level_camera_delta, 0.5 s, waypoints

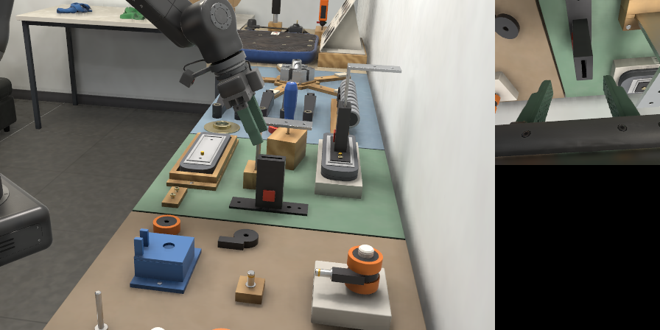R 33 342 956, 43 90 -7, 15 0 99, 62. Base. Camera 1267, 1 40 92, 100 -3 0

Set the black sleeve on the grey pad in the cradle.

R529578506 B500500500
